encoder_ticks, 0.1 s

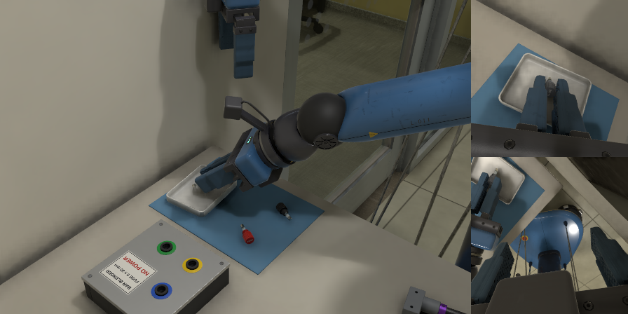R joints -17 7 106 0 -113 17, 450 -100 994, 0 0 -100, 0 -100 0, 94. L joints -23 -1 72 18 -22 158, 517 3 836, 65 -40 -64, -52 -85 1, 13. Torso joints 818. Camera 630 657 1369, -19 -78 -59, -97 23 1
1850,2127,3254,2048,763,2246,94,1787,2033,2868,2253,1797,3846,13,818

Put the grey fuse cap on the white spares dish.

1850,2126,3255,2048,763,2246,94,1785,2040,2847,2261,1811,3838,0,818
